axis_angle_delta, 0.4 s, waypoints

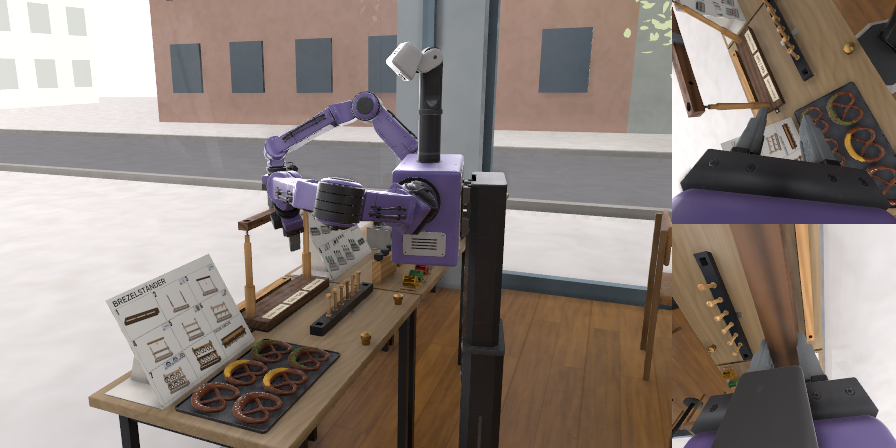R 577 -271 342, 0 0 -100, 98 -20 0, 36. L 412 113 354, 13 -58 -81, -53 65 -55, 46. Base. Camera -69 1631 792, 22 -94 -24, -97 -22 -1

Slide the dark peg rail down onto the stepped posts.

right position: 0.0 0.2 -13.6; rotation: -0.28 -0.96 0.09 0.3; gripper: 2.6
left position: -0.1 0.0 0.0
base: 0.0 0.0 0.0
